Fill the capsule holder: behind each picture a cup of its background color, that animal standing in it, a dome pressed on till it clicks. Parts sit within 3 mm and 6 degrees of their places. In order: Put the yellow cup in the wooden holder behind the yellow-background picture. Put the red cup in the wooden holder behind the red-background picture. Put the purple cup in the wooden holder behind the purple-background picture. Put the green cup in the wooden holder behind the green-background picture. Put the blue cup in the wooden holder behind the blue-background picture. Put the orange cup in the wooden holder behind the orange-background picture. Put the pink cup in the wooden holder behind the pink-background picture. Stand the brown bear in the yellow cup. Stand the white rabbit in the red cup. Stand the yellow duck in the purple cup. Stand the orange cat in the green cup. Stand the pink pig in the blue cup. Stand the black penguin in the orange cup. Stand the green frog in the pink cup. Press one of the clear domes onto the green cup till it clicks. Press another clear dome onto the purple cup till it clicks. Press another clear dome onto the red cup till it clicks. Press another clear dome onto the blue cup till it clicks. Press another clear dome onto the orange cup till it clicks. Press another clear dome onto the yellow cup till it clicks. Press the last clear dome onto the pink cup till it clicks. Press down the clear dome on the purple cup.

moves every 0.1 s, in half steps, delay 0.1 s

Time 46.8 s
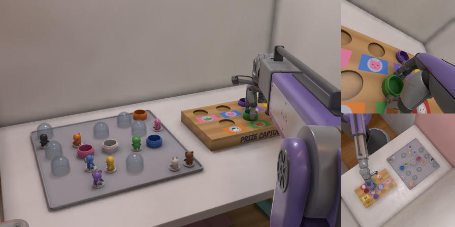C526 R565637534500600500509500600042t515516622i524574623m507573623r492528565l483531557e565583481

R500502498
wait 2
R500500498500496500500t501509499i499495499m500495499
R500498500500494500500t501500500i500501500m500500499r500500499
R500498500500494500500t500499500m500501500r500500499
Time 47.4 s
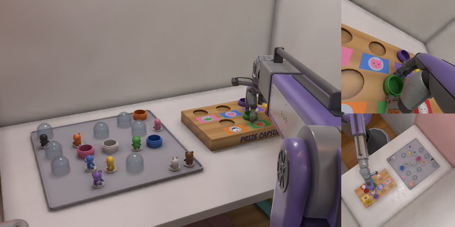C526 R565638534500600500508500600043t515516622i524574623m507574623r492528565l483531557e565585481

R500498498500494500500m500501500r499500500
R500500498500494500500t499499500i500501500m500501500r499500500
R498498499500494500500m500501500r500500499
R498494499t500495500i500505500m500505500r501500500l500500501
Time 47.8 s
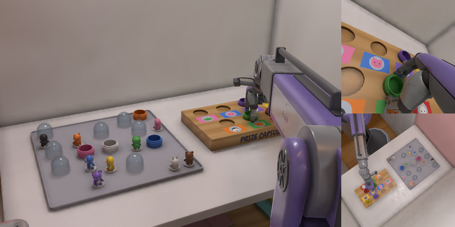C526 R566638534500600500504500600046t515514622i524576623m507575623r492528566l483531557e566584481

R498490499500498500500t500492500i500510500m500509500r500500503l500500502
R484478493t500490500i500512500m500512500r499503506l500500509
R464470486500498500500t500490500i500512499m500512500r499502507l500500506
R434470474t500490500i500511498m500512500r500502506l500501509
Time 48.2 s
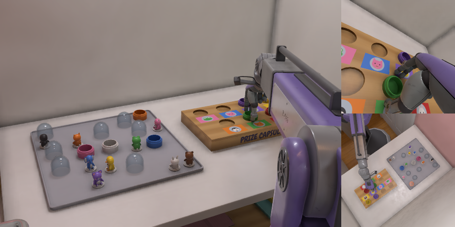C526 R564636534500600500502500600062t515507622i524585623m507584623r492529569l483531560e566583481

R412478467500498500500
R396488461t500497500r500501503l500501506
R394494459500496500500t500501500r500501503l500501502
R394496459l500501502
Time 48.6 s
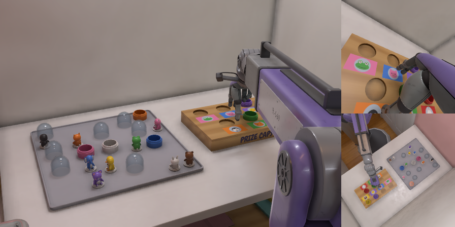C526 R548632528500600500500500600083t515498622i524595622m507595623r492531576l482531568e552579475

R396498461t500501500l500501502
R396498461498496500500
R394496461
R396496461500496502500
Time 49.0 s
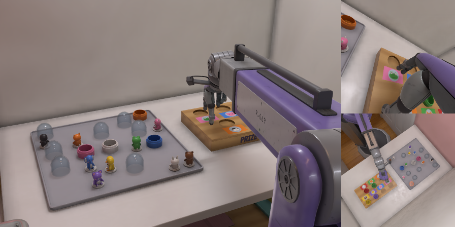C526 R527631520501600500498500600082t515499622i524596622m507595623r492532578l482532570e535579467

R394496461
R396498461
R396498461498496500500
R403500463
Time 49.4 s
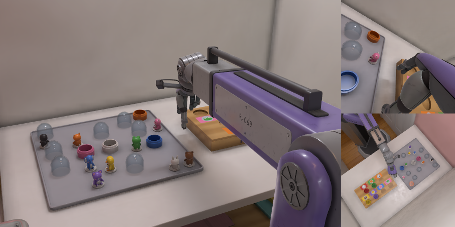C526 R505631512500600501497499600082t515499622i524596622m507595623r492532578l482532570e518578460

R414502467
R437506476500498502500
R462508486
R484504493
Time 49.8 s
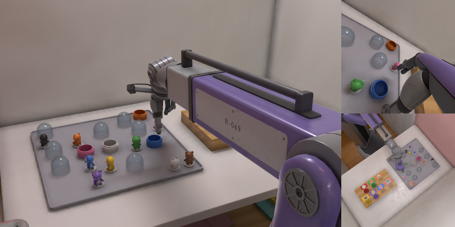C526 R488632505500600500495500600082t515499622i524596622m507595623r492532578l482532570e504579455

R495500497
hold
hold
hold
hold
